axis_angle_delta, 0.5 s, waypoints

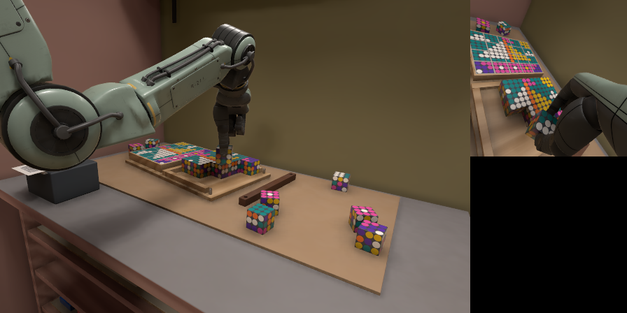R 603 -182 113, 0 -1 -100, 98 20 0, 21, tips 20 29 148, 20 82 150, 8 54 76, -14 52 67. Base. Camera -70 -377 296, 93 23 -28, 25 -97 4

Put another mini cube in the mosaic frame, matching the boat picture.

position: 0.3 9.5 0.0; rotation: 0.01 0.00 1.00 33.7; gripper: 0.5; thumb: 0.1 1.3 -0.3; index: 0.2 -1.3 -0.3; middle: 0.0 0.0 0.0; ring: 0.0 0.0 0.0
base: 0.0 0.0 0.0
